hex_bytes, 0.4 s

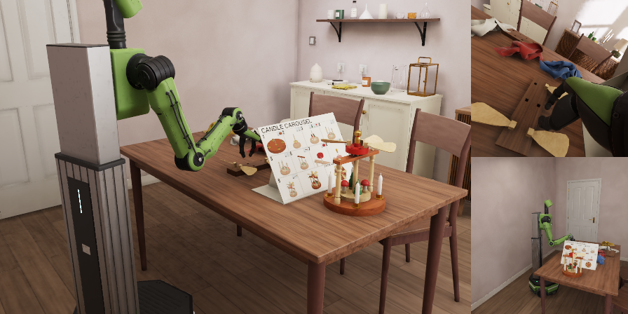R 43 584 1904, -8 99 8, 85 3 53, 63, tips 23 31 124, 21 64 125, 4 153 102, -18 144 98. Base. Camera 672, -1 30 95, 100 2 0

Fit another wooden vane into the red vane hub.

85A6C18708827B2745574800800800800800800800800800800800800800800800
